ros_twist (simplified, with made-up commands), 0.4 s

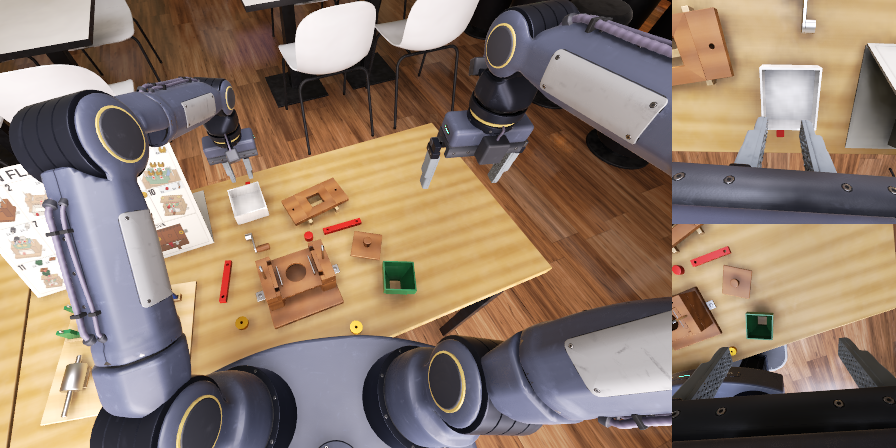R 365 -256 332, 0 0 -100, 0 -100 0, 110. L 594 173 134, -1 0 -100, -19 98 0, 32. Base. Camera 42 -8 733, 53 -6 -84, -11 -99 0

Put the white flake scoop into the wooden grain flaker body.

right_twist: {linear: {x: 0.000, y: 0.000, z: 0.000}, angular: {x: 0.00, y: 0.00, z: 0.00}}
right_gripper: {position: 0.110}
left_twist: {linear: {x: 0.123, y: 0.023, z: -0.146}, angular: {x: 0.00, y: -0.01, z: 0.15}}
left_gripper: {position: 0.032}
cmd_vel: {linear: {x: 0.000, y: 0.000}, angular: {z: 0.000}}
